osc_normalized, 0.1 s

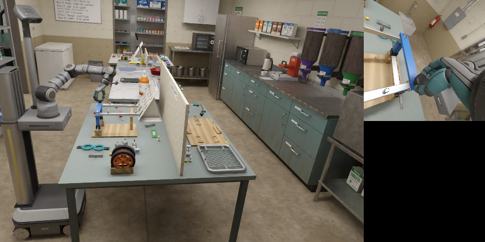R 418 -9 209, 0 -2 -100, -76 -65 1, 28, tips 13 19 104, 18 60 105, 3 60 105. Base. Camera 633 -1858 831, 19 90 -38, 98 -18 8

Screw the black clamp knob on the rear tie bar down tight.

[0.001, 0.001, -0.003, 0.007, -0.003, 0.169, 0.64, -0.006, -0.042, 0.009, 0.000, 0.028, 0.006, 0.000, 0.016, 0.003, 0.000, 0.000, 0.000]
